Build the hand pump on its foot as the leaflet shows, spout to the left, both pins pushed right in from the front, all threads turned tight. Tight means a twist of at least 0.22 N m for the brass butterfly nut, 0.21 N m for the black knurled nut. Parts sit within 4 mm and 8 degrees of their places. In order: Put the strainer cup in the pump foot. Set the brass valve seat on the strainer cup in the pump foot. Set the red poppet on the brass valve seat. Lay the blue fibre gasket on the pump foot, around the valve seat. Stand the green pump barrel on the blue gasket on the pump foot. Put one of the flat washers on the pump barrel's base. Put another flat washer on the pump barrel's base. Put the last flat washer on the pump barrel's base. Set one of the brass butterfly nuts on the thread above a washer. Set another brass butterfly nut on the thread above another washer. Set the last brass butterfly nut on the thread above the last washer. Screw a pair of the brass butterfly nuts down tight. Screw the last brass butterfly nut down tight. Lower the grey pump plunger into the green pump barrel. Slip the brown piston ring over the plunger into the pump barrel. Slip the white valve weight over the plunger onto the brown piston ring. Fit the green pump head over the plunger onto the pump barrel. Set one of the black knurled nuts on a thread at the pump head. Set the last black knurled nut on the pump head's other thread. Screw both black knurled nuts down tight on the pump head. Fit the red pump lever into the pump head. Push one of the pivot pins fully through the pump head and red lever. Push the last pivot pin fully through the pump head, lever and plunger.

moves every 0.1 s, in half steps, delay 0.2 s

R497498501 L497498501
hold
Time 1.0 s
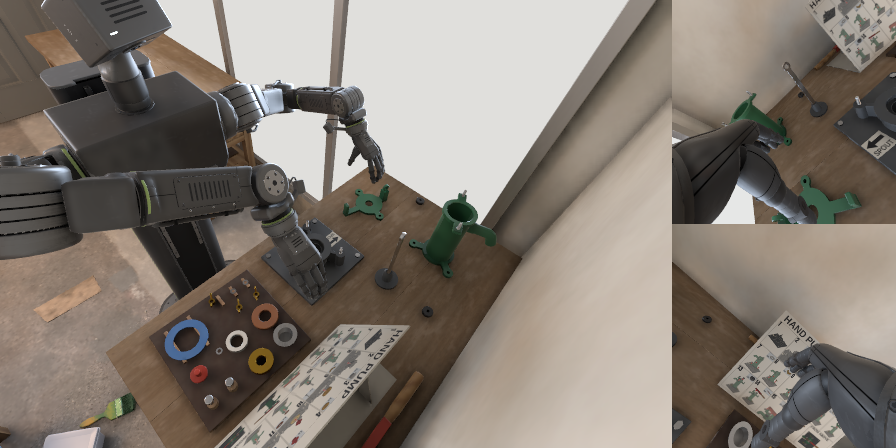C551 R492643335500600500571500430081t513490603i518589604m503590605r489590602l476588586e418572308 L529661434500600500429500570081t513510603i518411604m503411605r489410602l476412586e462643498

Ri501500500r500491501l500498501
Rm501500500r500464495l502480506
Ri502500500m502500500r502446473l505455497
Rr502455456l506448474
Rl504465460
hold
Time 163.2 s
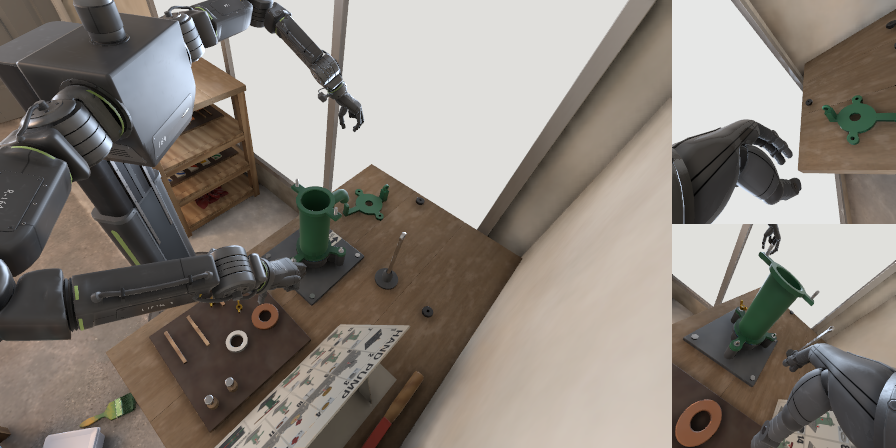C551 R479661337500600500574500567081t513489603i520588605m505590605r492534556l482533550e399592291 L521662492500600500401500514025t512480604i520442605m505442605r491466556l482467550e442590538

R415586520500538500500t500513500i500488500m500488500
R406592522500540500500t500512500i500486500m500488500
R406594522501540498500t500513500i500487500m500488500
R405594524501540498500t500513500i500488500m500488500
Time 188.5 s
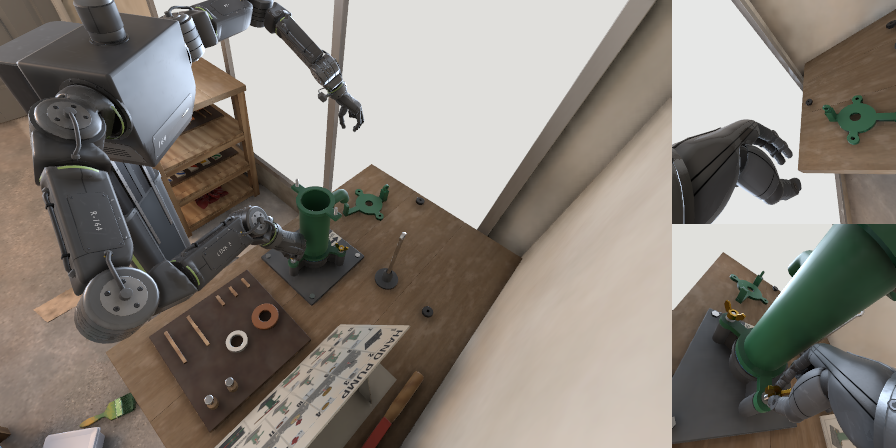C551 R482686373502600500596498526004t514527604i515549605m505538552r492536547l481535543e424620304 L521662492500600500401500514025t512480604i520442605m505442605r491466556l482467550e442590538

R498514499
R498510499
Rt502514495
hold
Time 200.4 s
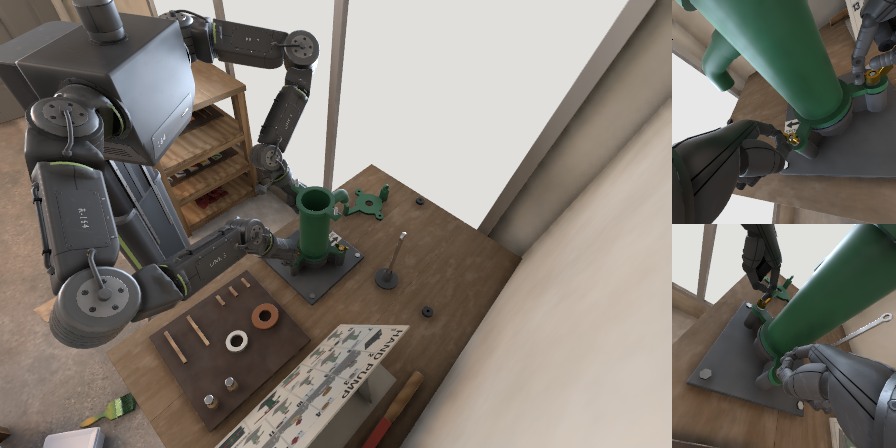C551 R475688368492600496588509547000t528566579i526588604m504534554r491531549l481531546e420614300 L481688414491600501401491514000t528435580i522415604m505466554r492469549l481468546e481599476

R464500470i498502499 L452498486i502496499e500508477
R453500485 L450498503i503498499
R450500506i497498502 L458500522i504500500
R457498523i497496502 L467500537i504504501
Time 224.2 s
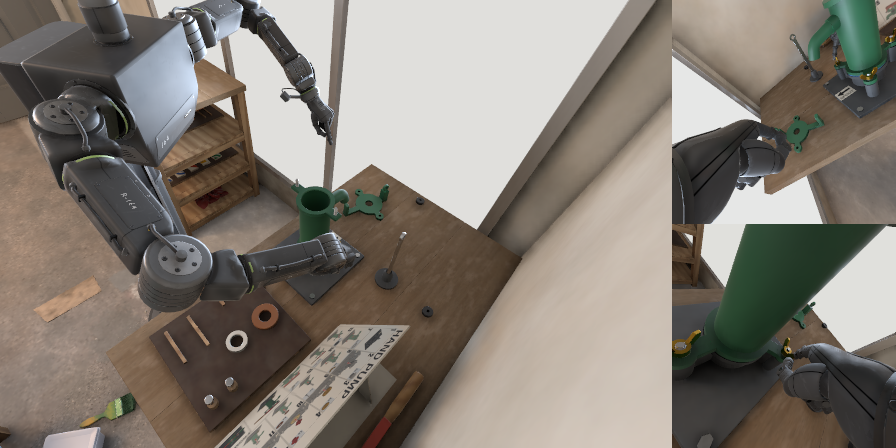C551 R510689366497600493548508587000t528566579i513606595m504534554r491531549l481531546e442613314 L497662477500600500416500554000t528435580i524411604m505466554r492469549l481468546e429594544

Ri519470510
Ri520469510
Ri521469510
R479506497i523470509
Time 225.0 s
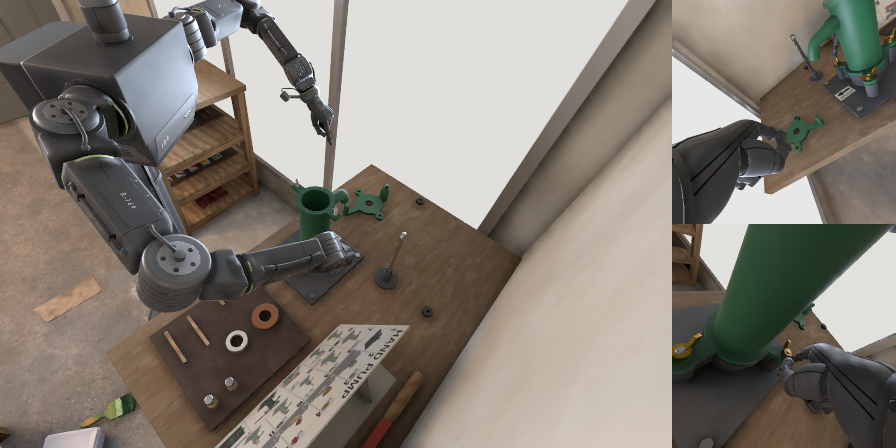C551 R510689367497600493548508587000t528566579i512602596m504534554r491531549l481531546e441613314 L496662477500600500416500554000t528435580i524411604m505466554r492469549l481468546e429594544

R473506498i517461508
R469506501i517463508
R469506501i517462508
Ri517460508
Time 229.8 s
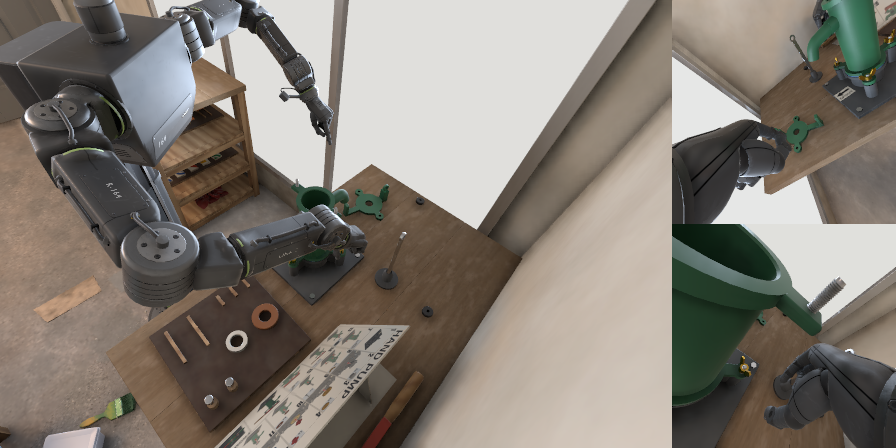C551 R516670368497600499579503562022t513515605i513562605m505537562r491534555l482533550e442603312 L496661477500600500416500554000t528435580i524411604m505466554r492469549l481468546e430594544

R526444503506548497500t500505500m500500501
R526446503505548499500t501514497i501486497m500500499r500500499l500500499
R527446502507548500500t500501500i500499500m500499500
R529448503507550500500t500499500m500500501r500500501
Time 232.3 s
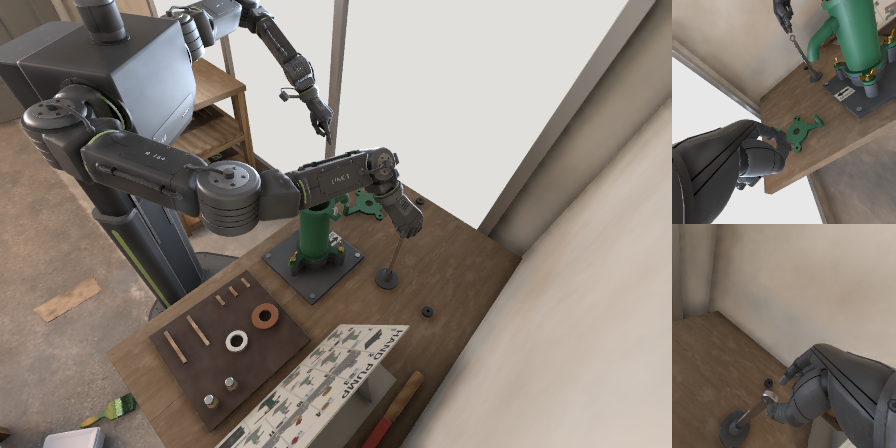C551 R550651372510599513580500440015t512520604i513558605m505536563r492534556l482533550e461598340 L496661477500600500416500554000t528435580i524411604m505466554r492469549l481468546e430594544

R501530498
R501536498
R498530499501502498500
R497520498
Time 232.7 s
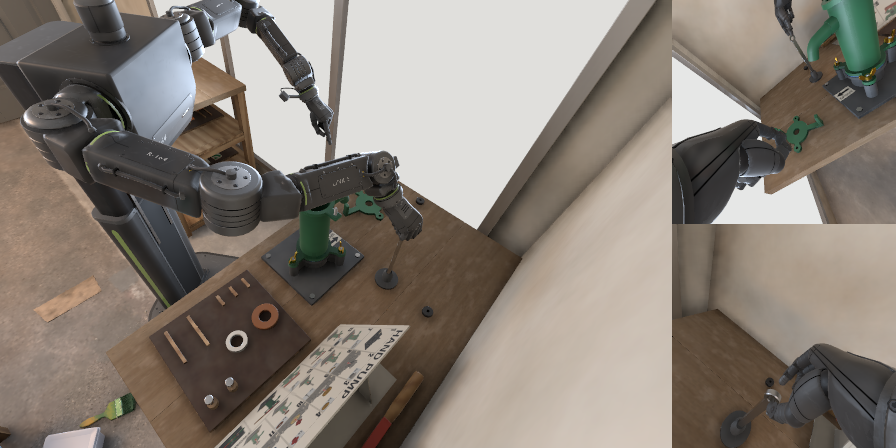C551 R550654372510599513580500439015t512520604i513558605m505536563r492534556l482533550e462599341 L496661477500600500416500554000t528435580i524411604m505466554r492469549l481468546e430594544

hold
hold
hold
Rt500502500i499499500
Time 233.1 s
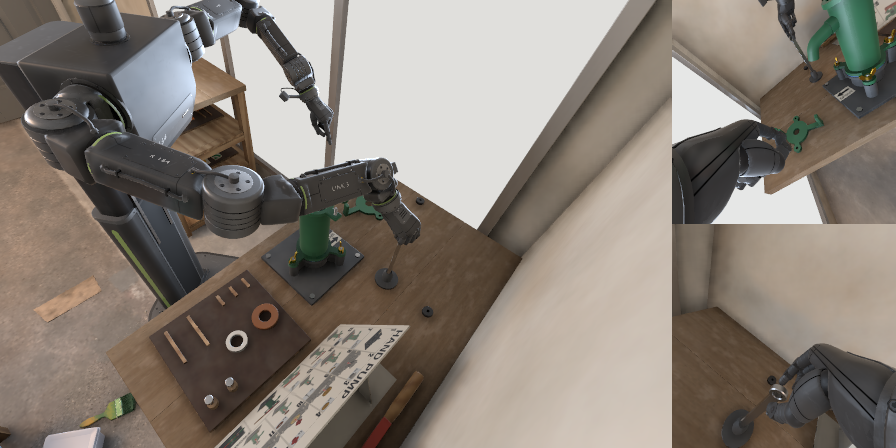C551 R550657372511598514579500439015t512520604i513558605m505536563r492534556l482533550e462601342 L496661477500600500416500554000t528435580i524411604m505466554r492469549l481468546e430594544

Rt500506500i500495500
hold
Rt500505500i500495500
Rt500505500i500495500
Rt500504500i500495500
Rt500504500i501495500
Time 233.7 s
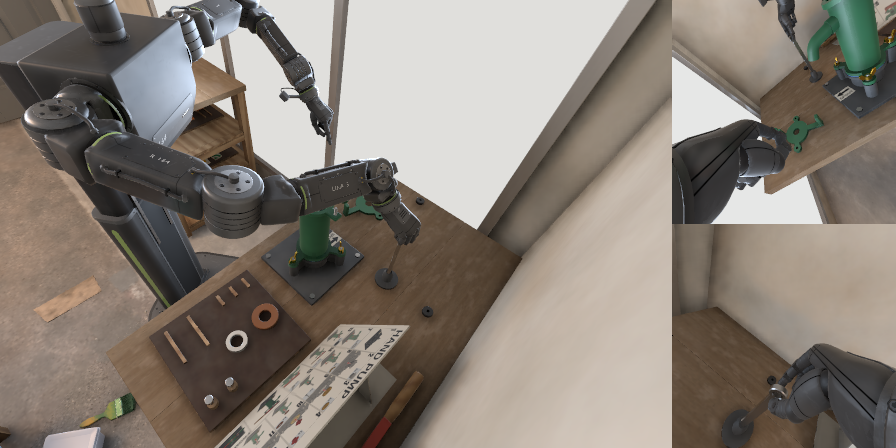C551 R550657372511598514579500439007t513526605i513554605m505536563r492534556l482533550e462601342 L496661477500600500416500554000t528435580i524411604m505466554r492469549l481468546e430594544

Rt500505500i501494500
Rt500505500i501495500
Rt500505500i501494500
Rt500505500
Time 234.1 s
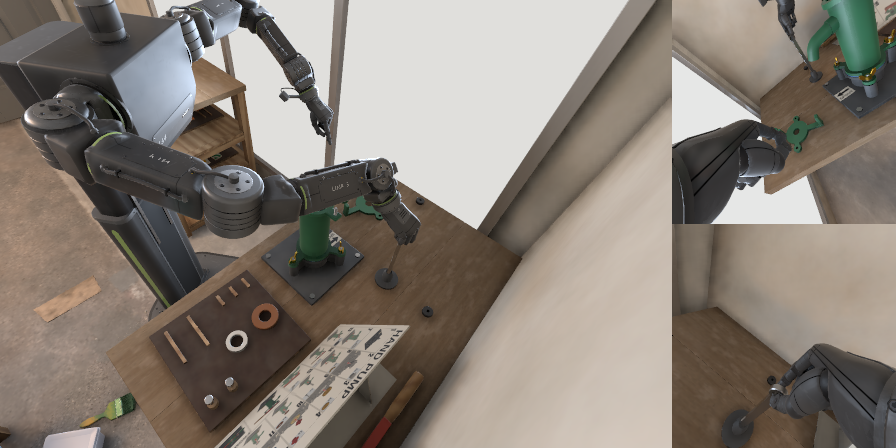C551 R550657372511598514579500439000t513530605i513549606m505536563r492534556l482533550e462601342 L496661477500600500416500554000t528435580i524411604m505466554r492469549l481468546e430594544

Rt501505498i501494498
Rt501511495i502488495m500500498r500500498l500500498
Ri501490496m500500497
Rt501511496i501494497r500500497
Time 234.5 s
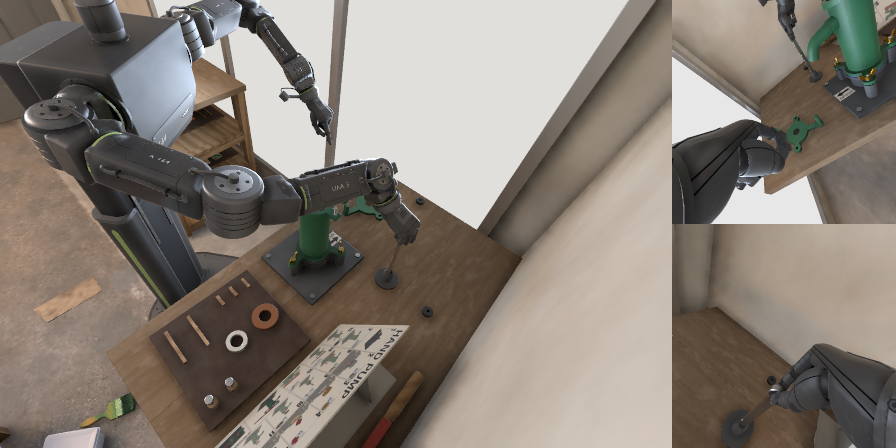C551 R550657372511598514579500439000t513532605i514545606m505536563r492534556l482533550e462601342 L496661477500600500416500554000t528435580i524411604m505466554r492469549l481468546e430594544

Rm500500497l501500498
Ri501496498m500500497r500500498
R497496498r500500498l501500498e501492503
R497490498
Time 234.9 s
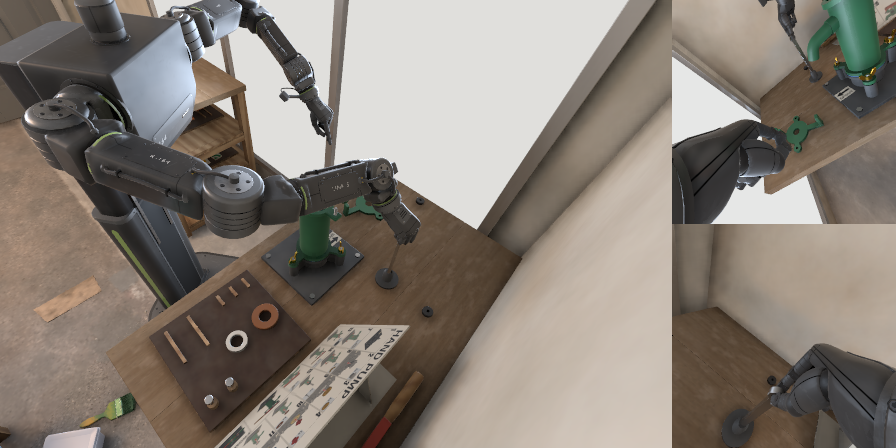C551 R550657372511598514579500439000t512531605i515542605m505536559r492534553l482533548e462601342 L496662477500600500416500554000t528435580i524411604m505466554r492469549l481468546e429594544

R497482498t502512496m500500497r500500498l500500498
R496472500t503513495i501494497r500500498
R491460499t503515494i501492496r500500498l500500498
R488446500t504517493i501490495m500501498r500501498
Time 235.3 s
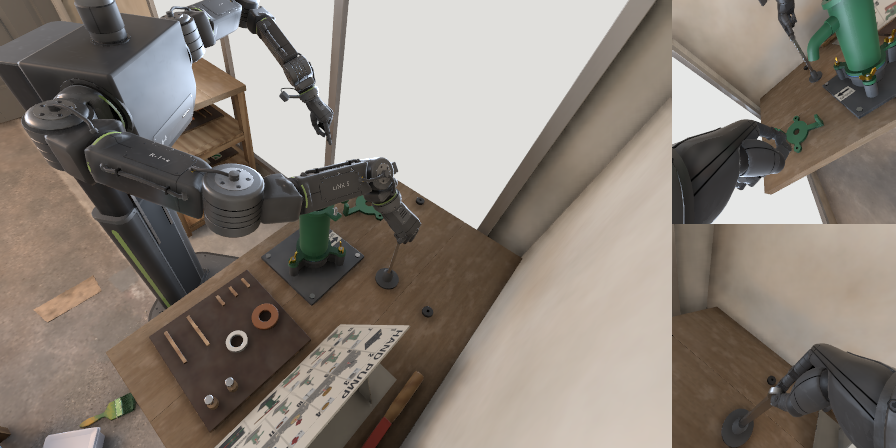C551 R550657372511598514579500439000t512531605i515542605m505537557r492533551l483533546e462600342 L496662477500600500416500554000t528435580i524411604m505466554r492469549l481468546e429594544

R487430499t504519493i502488494l500501499
R486416501t505521491i503487493
R483404502500502500500i503486493r500501499
R479394504m500500499l500501499e497434494
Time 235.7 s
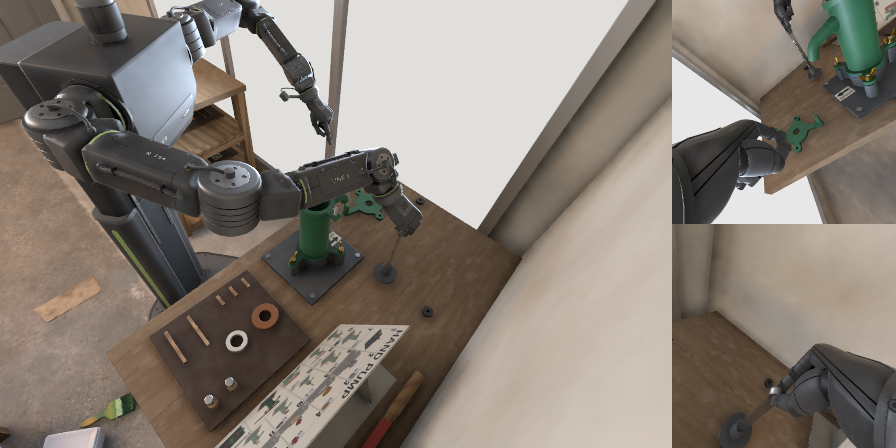C551 R549650372511598514579499439000t512532604i514542605m505537554r492534549l482533544e461597340 L496661477500600500416500554000t528435580i524411604m505466554r492469549l481468546e429594544

R476384505e496408500
R475376507502502501500i503484492r499501499e488390505
R474370506e482384511
R472366505502502501500e478384518
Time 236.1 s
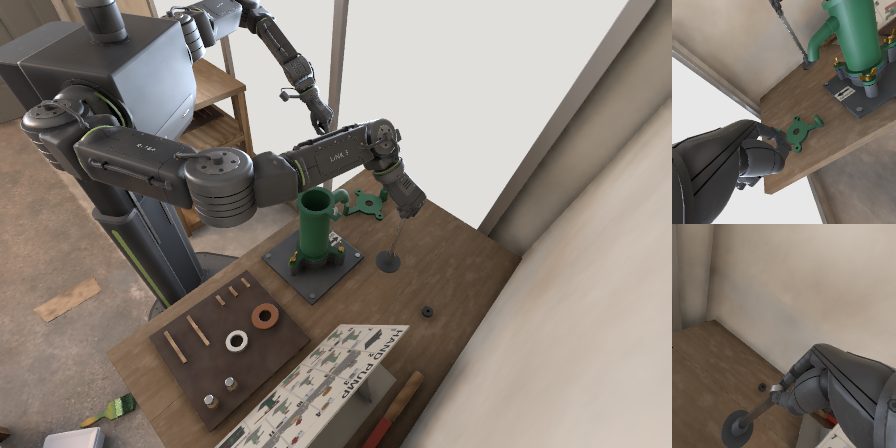C551 R547634373511598513579499438000t512535603i514542605m505538553r492535548l482535543e460587337 L496662477500600500416500554000t528435580i524411604m505466554r492469549l481468546e429594544

R467364504499504502500e471386522
R462366506e463386527
R454372508e456390528
R447380511500502500500e453404521
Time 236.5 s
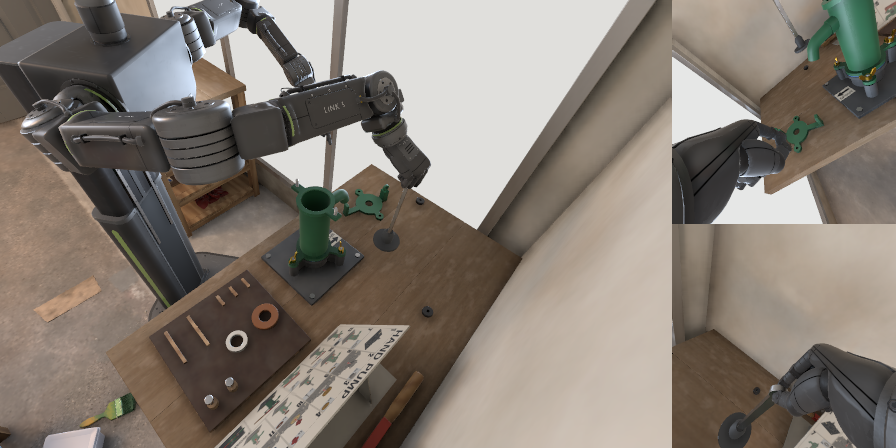C551 R544615374511598514578500437000t513535603i515542605m505538553r491536547l482535543e456567339 L496661477500600500416500554000t528435580i524411604m505466554r492469549l481468546e429594544

R438390515500504500500e450412519
R427402518e447424511
R416418521e439426509
R406438522502502501500e436432503
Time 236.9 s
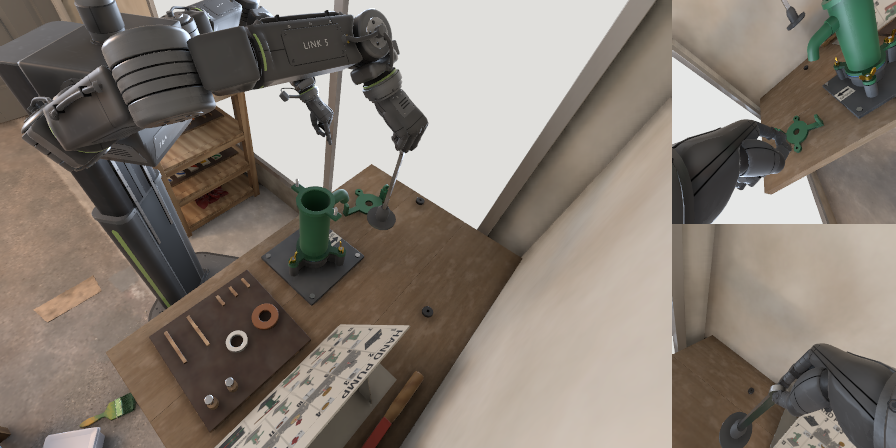C551 R535593376511598513577500436000t513535603i515542605m505538553r491536547l482535543e448550342 L496662477500600500416500554000t528435580i524411604m505466554r492469549l481468546e429594544

R401458524502504501500e436440500
R399476523e436444503
R402492522e441454503
R406504522499502502500
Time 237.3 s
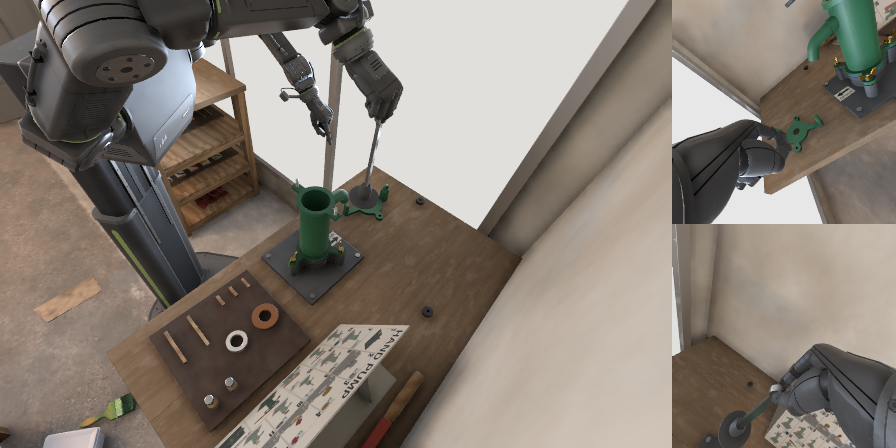C551 R521582381512598513576500434000t513535603i515542605m505538553r491536547l482535543e437537343 L496662477500600500416500554000t528435580i524411604m505466554r492469549l481468546e430594544

R414512522
R426522520t505517493r500501500
R438526515
R452524511502502501500
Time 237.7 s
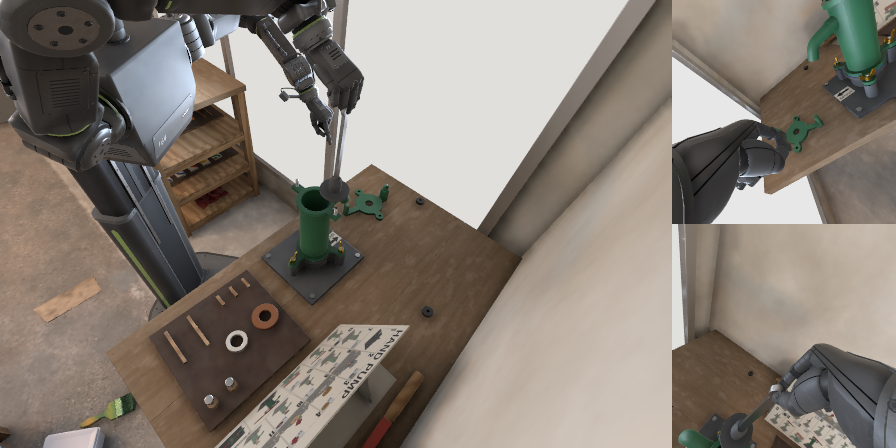C551 R506582385512598513575499433000t513535603i515542605m505538552r491536547l482535543e427530342 L496662477500600500416500554000t528435580i524411604m505466554r492469549l481468546e430594544

R463520509
R472516505
R477514503
R486508501
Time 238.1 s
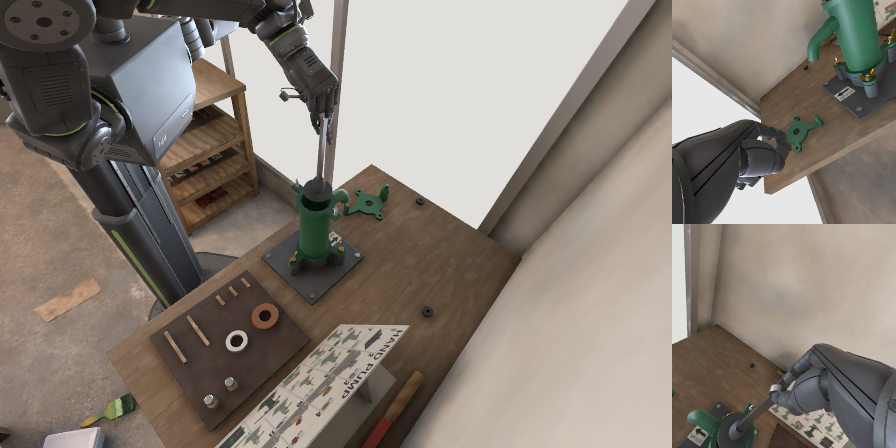C551 R497587388512598513574500433000t513535604i515542605m505538553r491536547l482535543e424529341 L496662477500600500416500554000t528435580i524411604m505466554r492469549l481468546e430594544

hold
hold
hold
hold
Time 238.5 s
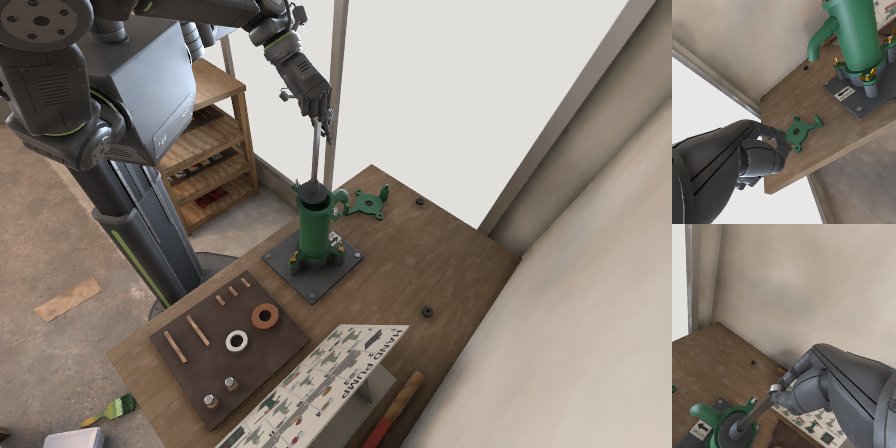C551 R495589388512598513574500433000t513535604i515542605m505538553r491536547l482535543e424529341 L496662477500600500416500554000t528435580i524411604m505466554r492469549l481468546e430594544

R499496495500508500500e502496513
R502498489500516500500e503494518
R503498488500522500500
R503500488500522500500
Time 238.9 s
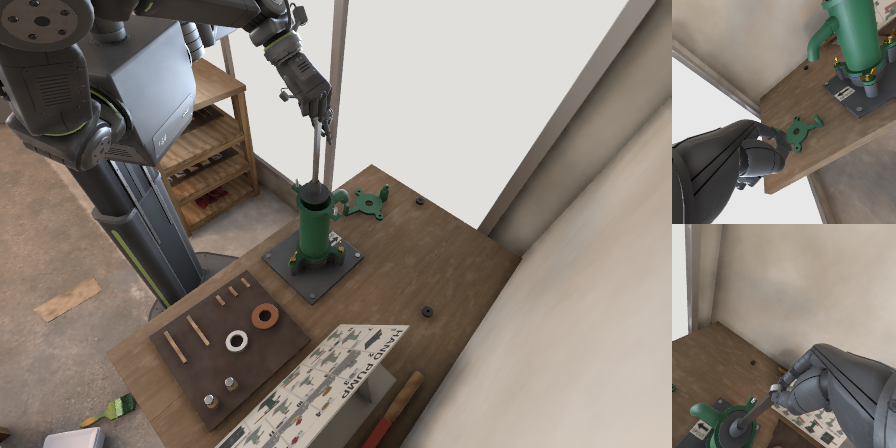C551 R495589388512598513573500432000t513535604i515542605m505538553r491536547l482535543e424529342 L496662477500600500416500554000t528435580i524411604m505466554r492469549l481468546e430594544

R502498489500516500500
hold
hold
hold
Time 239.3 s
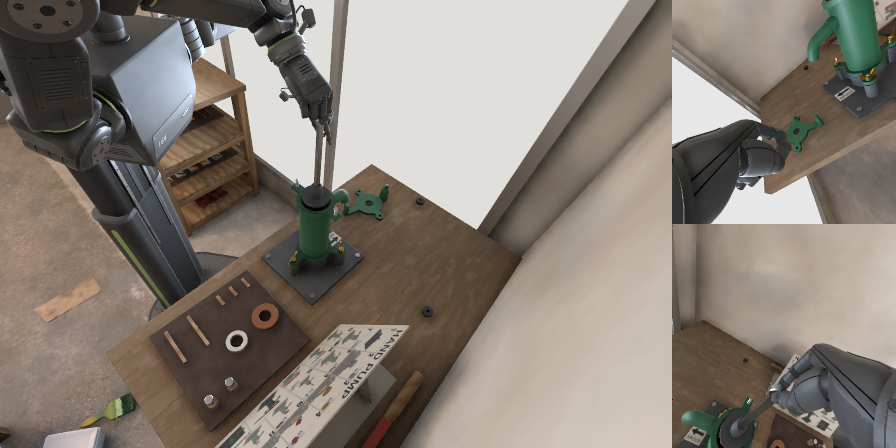C551 R496590386513599511565500424000t513535604i515542605m505538553r491536547l482535543e425528345 L496662477500600500416500554000t528435580i524411604m505466554r492469549l481468546e430594544

hold
R494498499
R497508498
R497518498
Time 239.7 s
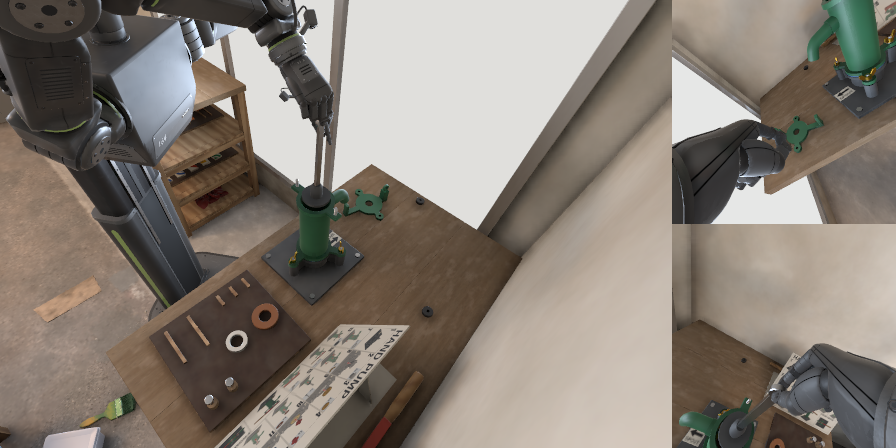C551 R496590386513599511564500423000t513535604i515542605m505538553r491536547l482535543e425528345 L496662477500600500416500554000t528435580i524411604m505466554r492469549l481468546e430594544

R497526498
R497532498
R496550500
R493570500e526512515
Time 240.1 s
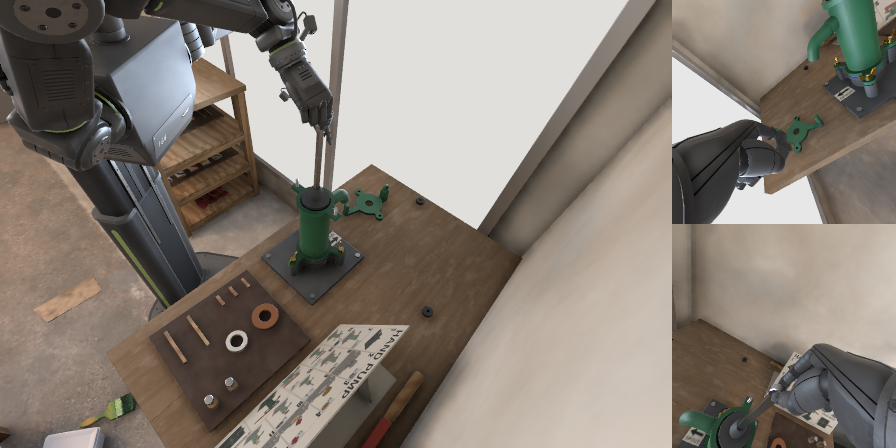C551 R496592386513599511564500423000t513535604i515542605m505538553r491536547l482535543e426528345 L496662477500600500416500554000t528435580i524411604m505466554r492469549l481468546e430594544

R495584501e533514519
R494590503e537518524
R494590503e545528514
R492590502e554542503
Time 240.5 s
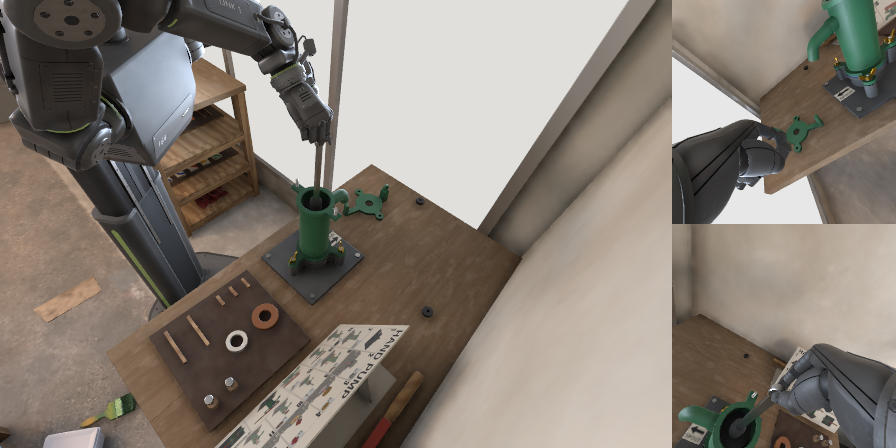C551 R496603387513599511564500423000t513535604i515542605m505538553r491536547l482535543e430530347 L496661477500600500416500554000t528435580i524411604m505466554r492469549l481468546e430594544

R492588502e556546502
R493586500e557552498
R495570501e548548497
R495550501e538542494
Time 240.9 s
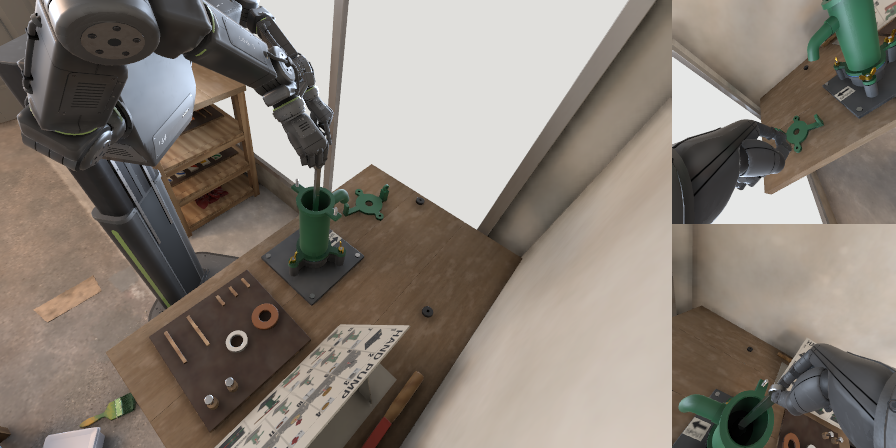C551 R496619387513599511564500423000t513535604i515542605m505538553r491536547l482535543e438536348 L496662477500600500416500554000t528435580i524411604m505466554r492469549l481468546e430594544

R496526500e522526494
hold
R495498497
hold
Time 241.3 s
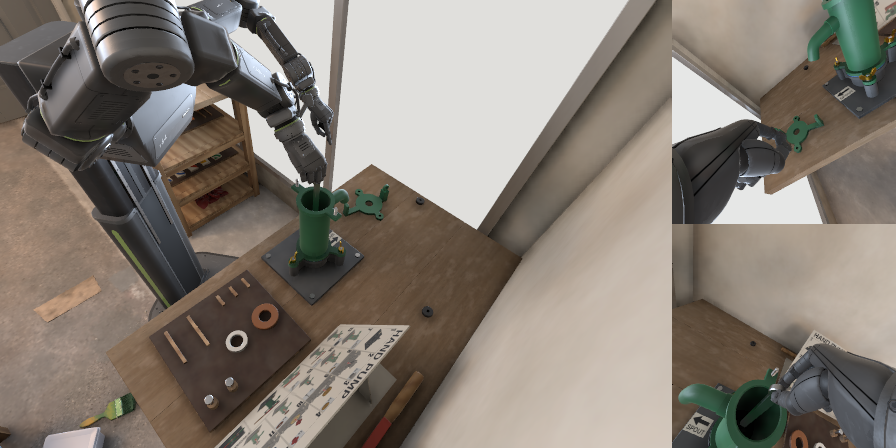C551 R496630388513599511564500423000t514535604i515542605m505538553r491536547l482535543e445543348 L496662477500600500416500554000t528435580i524411604m505466554r492469549l481468546e430594544

hold
hold
hold
hold
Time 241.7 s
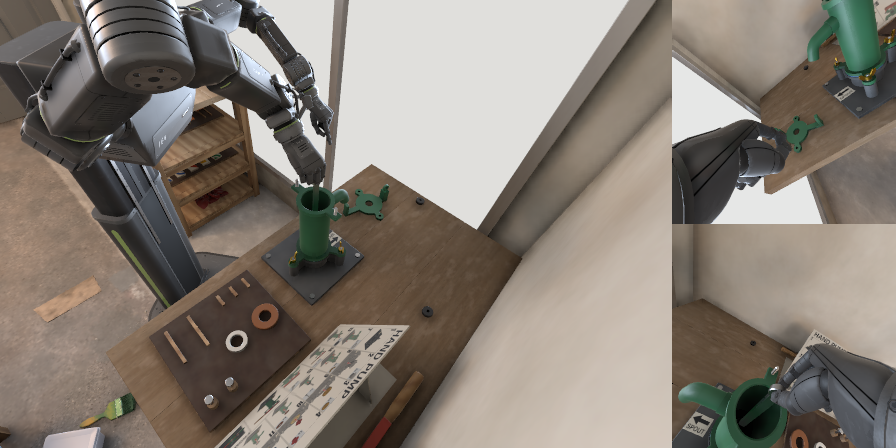C551 R495630388513599511564500423000t514535604i515542605m505538553r491536547l482535543e445543347 L496662477500600500416500554000t528435580i524411604m505466554r492469549l481468546e430594544

R497494498
R497482498
R498470499
R498458499
R497456498500500500500
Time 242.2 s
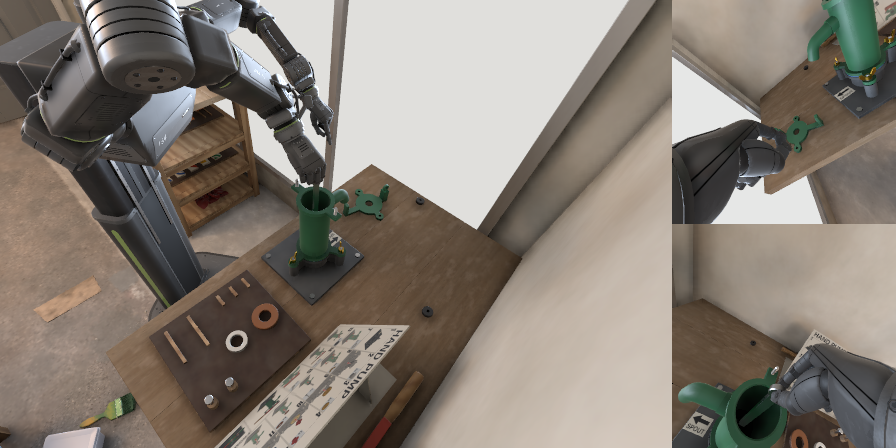C551 R495630388513599511564500423000t514535604i515542605m505538553r491536547l482535543e445543347 L496662477500600500416500554000t528435580i524411604m505466554r492469549l481468546e430594544

R495454497
R497454498
R497454498
R497454498
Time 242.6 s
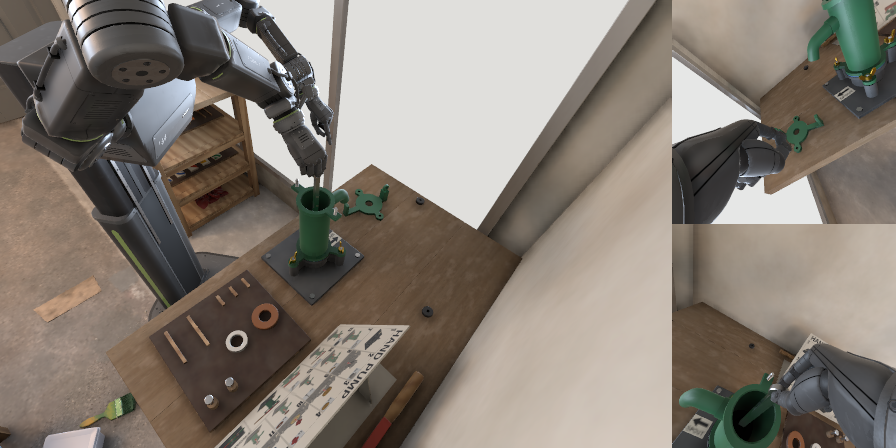C551 R495624388513599511564500423000t514535604i515542605m505538553r491536547l482535543e442540346 L496662477500600500416500554000t528435580i524411604m505466554r492469549l481468546e430594544

R497454498
R497454498e482484499
R496456500e476476509
R496456500e470470515
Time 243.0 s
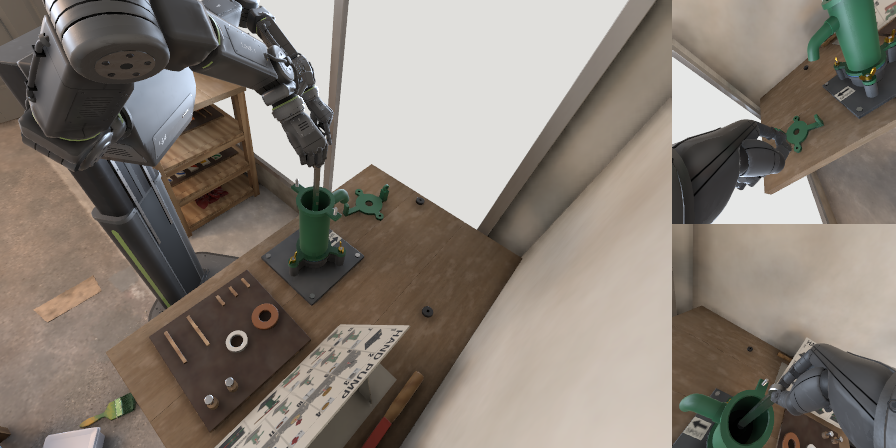C551 R495616388513599511564500423000t514535604i515542605m505538553r491536547l482535543e439538344 L496662477500600500416500554000t528435580i524411604m505466554r492469549l481468546e430594544

R497456498e471474514
R497454498
R497454498
R497454498
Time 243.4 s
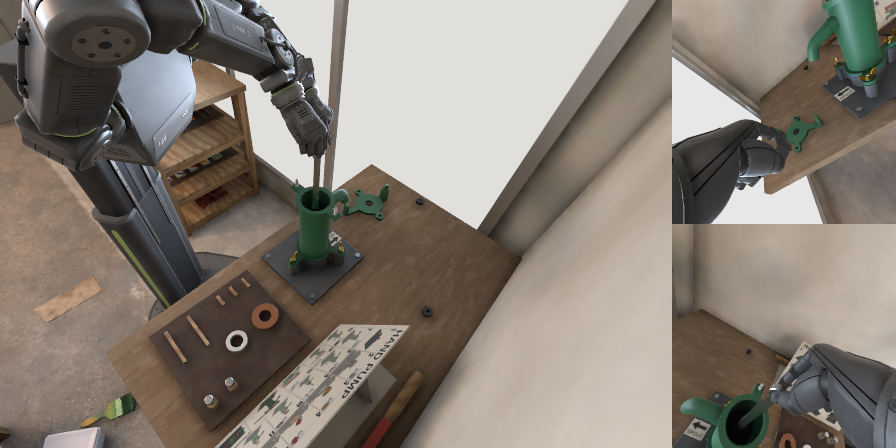C551 R495610388513599511564500423000t514535604i515542605m505538553r491536547l482535543e434534346 L496662477500600500416500554000t528435580i524411604m505466554r492469549l481468546e430594544

R498456496
R497456498
R497456498t503518492i502485493
R497454498
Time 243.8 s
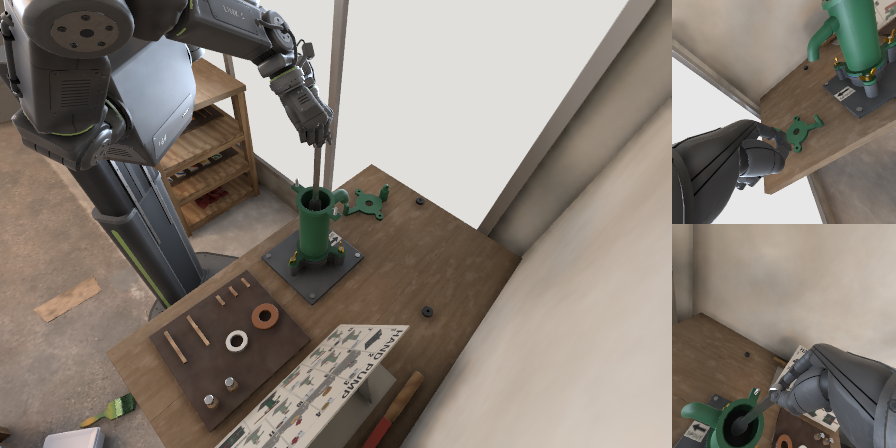C551 R495603388513599511564500423000t514535604i515542605m505538553r491536547l482535543e431532345 L496662477500600500416500554000t528435580i524411604m505466554r492469549l481468546e430594544

R497454498e486490501
R497454498e479484509
R495456497e474478517
R495458497e477482517
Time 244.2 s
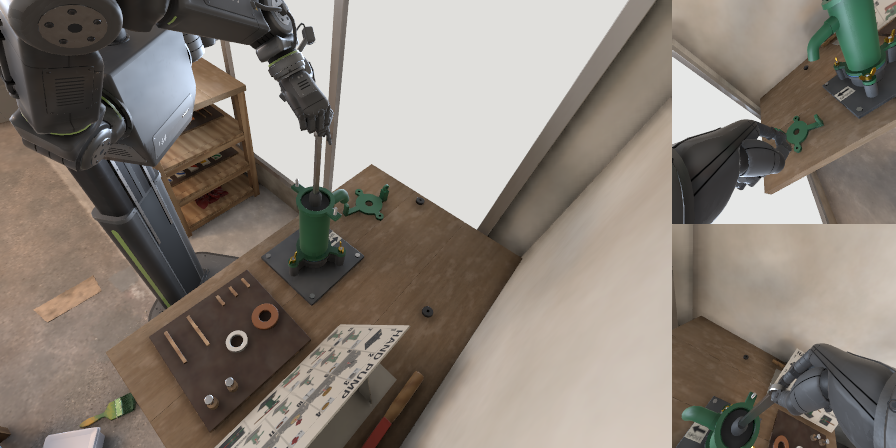C551 R496596388513599511564500423000t514535604i515543605m505538552r491536547l482535543e429530344 L496662477500600500416500554000t528435580i524411604m505466554r492469549l481468546e430594544

R496468500
R497480498
hold
hold
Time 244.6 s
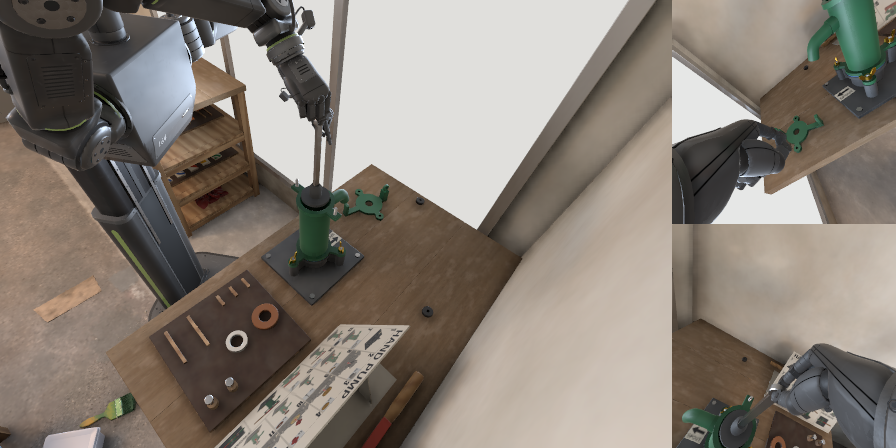C551 R495590388513599511564500423000t514535604i515543605m505538552r491536547l482535543e425527346 L496662477500600500416500554000t528435580i524411604m505466554r492469549l481468546e430594544

hold
hold
hold
hold
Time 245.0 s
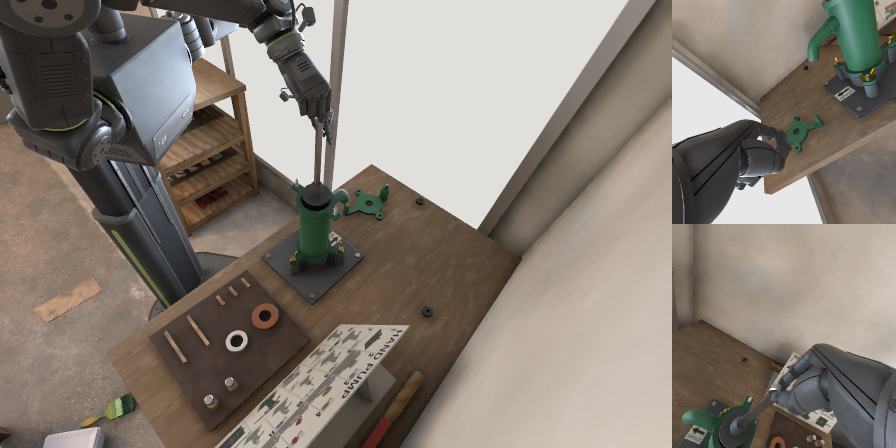C551 R496589388513599511564500423000t514535604i515543605m505538552r491536547l482535543e425527346 L496662477500600500416500554000t528435580i524411604m505466554r492469549l481468546e430594544

R497498498
R497498498
hold
hold
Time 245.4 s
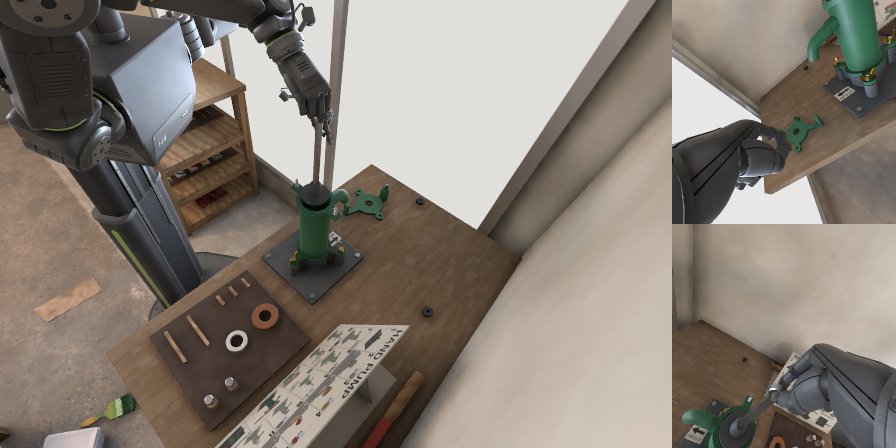C551 R495589388513599511564500423000t514535604i515543605m505538552r491536547l482535543e425527346 L496662477500600500416500554000t528435580i524411604m505466554r492469549l481468546e430594544

hold
R494494494500498500500
R493494492500496500500
hold
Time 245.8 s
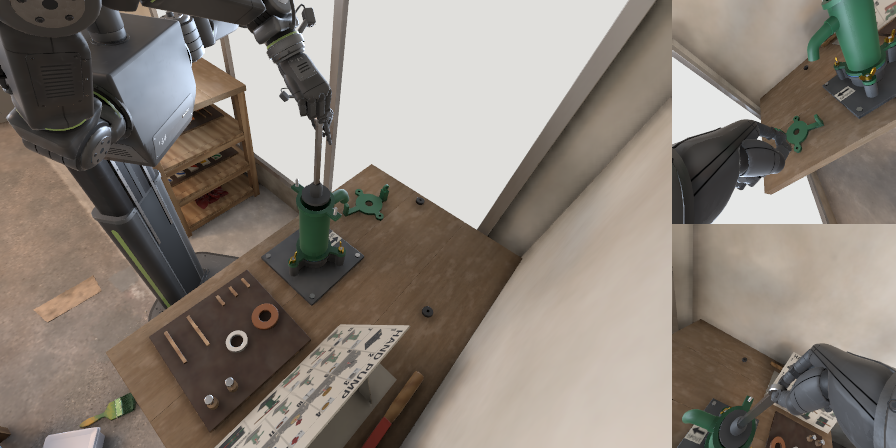C551 R496590388513599511564500423000t514535604i515543605m505538552r491536547l482535543e425527346 L496662477500600500416500554000t528435580i524411604m505466554r492469549l481468546e430594544

hold
hold
hold
hold
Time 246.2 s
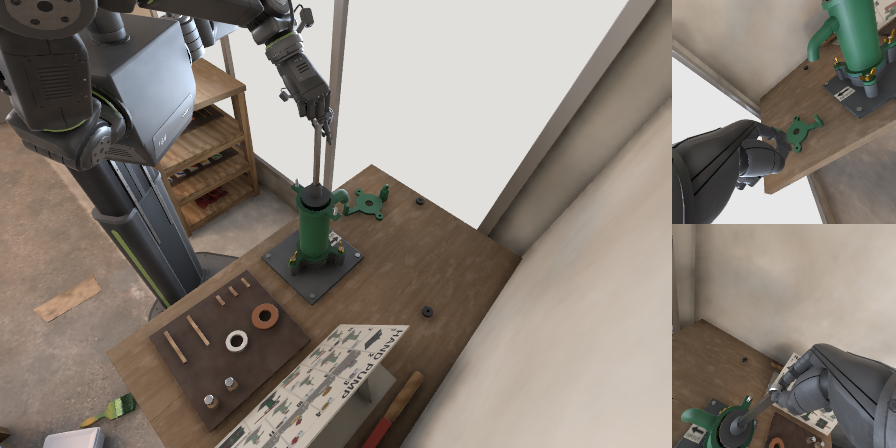C551 R495589387513599511565500424000t514535604i515543605m505538552r491536547l482535543e424527345 L496662477500600500416500554000t528435580i524411604m505466554r492469549l481468546e430594544

R495498497
R495508497
R495518497
R497526498
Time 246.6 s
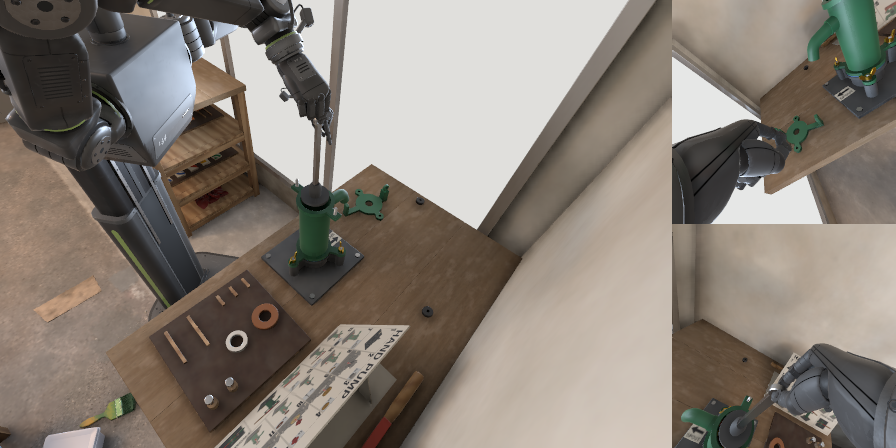C551 R495589387513599511565500424000t514535604i515543605m505538552r491536547l482535543e424527345 L496662477500600500416500554000t528435580i524411604m505466554r492469549l481468546e430594544

R497534498
R496550500
R496568500e527512513
R496582500e533514519
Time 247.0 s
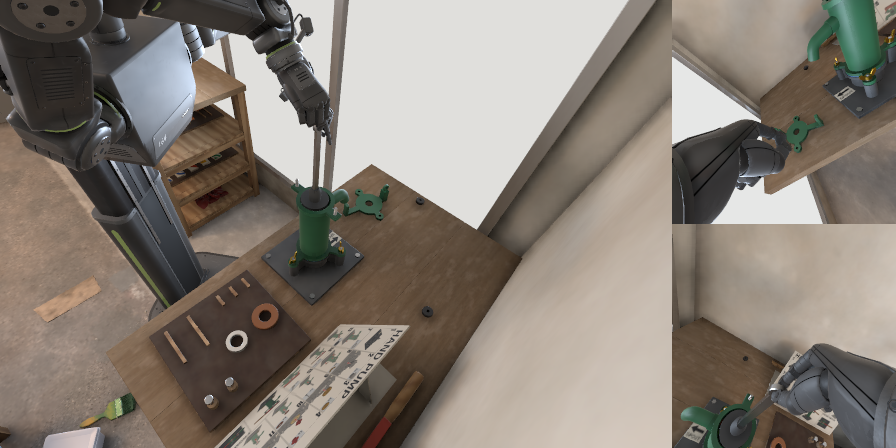C551 R495594387513599511565500424000t514535604i515543605m505538552r491536547l482535543e426528345 L496661477500600500416500554000t528435580i524411604m505466554r492469549l481468546e430594544

R497588501e538518522
R496590500e547528515
R495590501e556542502
R496590500e560552495
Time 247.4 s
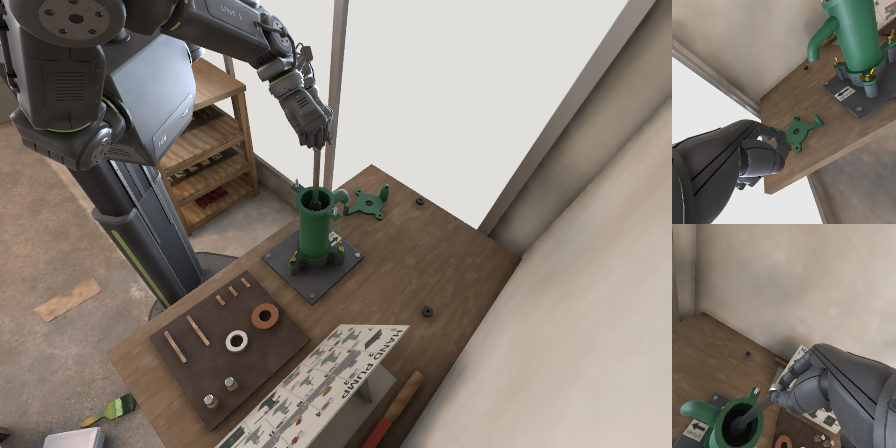C551 R495607387513599511565500424000t514535604i515543605m505538552r491536547l482535543e431530348 L496661477500600500416500554000t528435580i524411604m505466554r492469549l481468546e430594544

R496588500e563562488
R496572500e551552492
R496550500
R496524500
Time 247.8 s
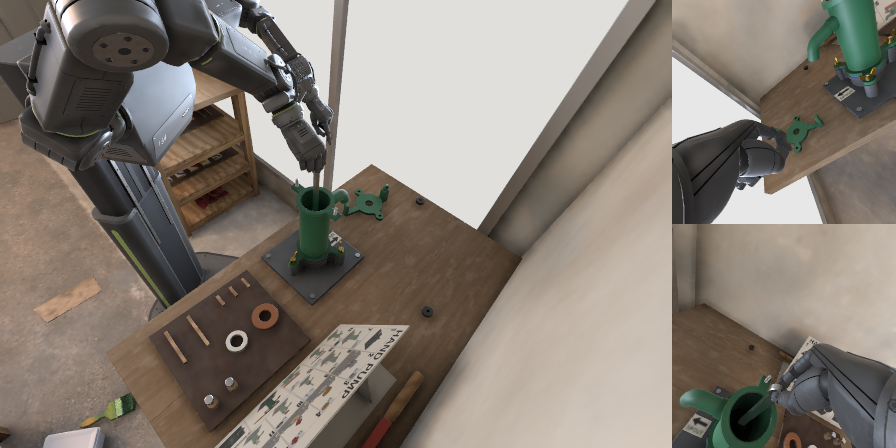C551 R495623388513599511565500424000t514535604i515543605m505538552r491536547l482535543e440538348 L496662477500600500416500554000t528435580i524411604m505466554r492469549l481468546e430594544

hold
hold
hold
hold
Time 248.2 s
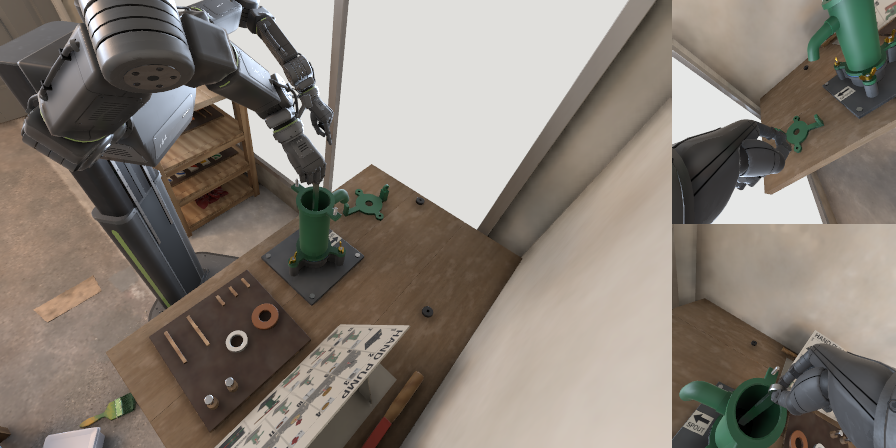C551 R495630388513599511565500424000t514535604i515543605m505538552r491536547l482535543e445542347 L496662477500600500416500554000t528435580i524411604m505466554r492469549l481468546e430594544

hold
hold
R498494496
hold
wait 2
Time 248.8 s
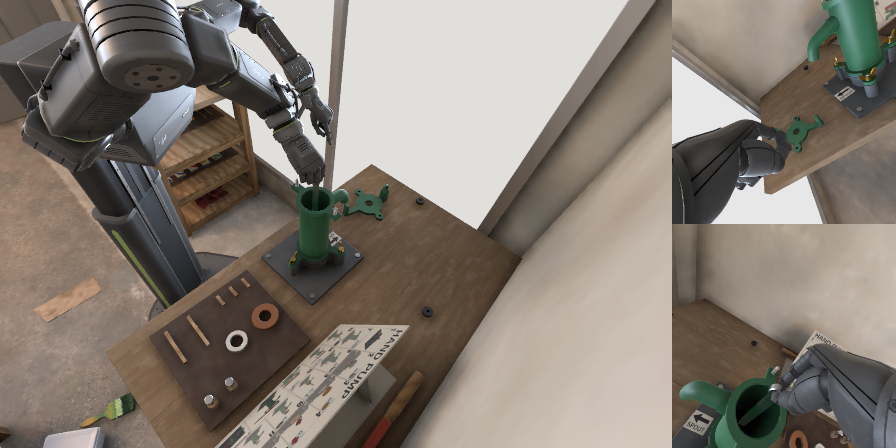C551 R495630388513599511565500424000t514535604i515543605m505538552r491536547l482535543e445542347 L496662477500600500416500554000t528435580i524411604m505466554r492469549l481468546e430594544

R498498499t503513494i501488494
Rt501505498i500496498
Rt500499500i500501500
Rt500499500
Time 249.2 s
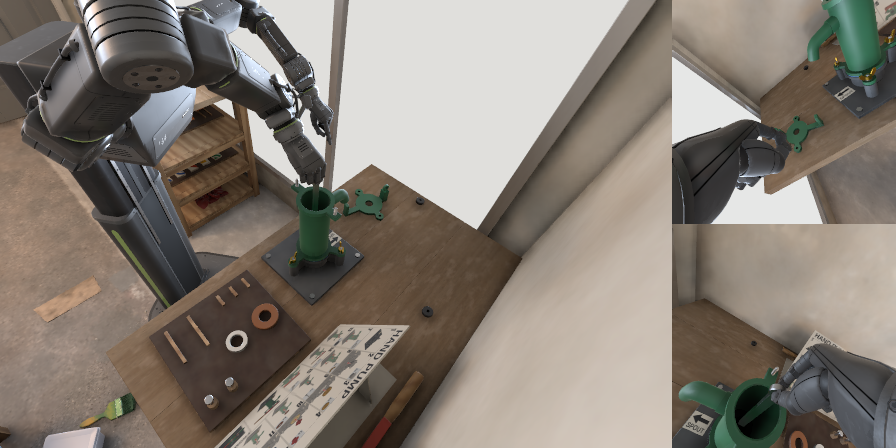C551 R495630388513599511565500424000t514535604i514543605m505538552r491536547l482535543e445543347 L496662477500600500416500554000t528435580i524411604m505466554r492469549l481468546e430594544

Rt500498500i500502500
Ri500502500
Rt500495500i500507500m500500501r500499501l500500501
Rt500490500i499511500m500500502r500500503
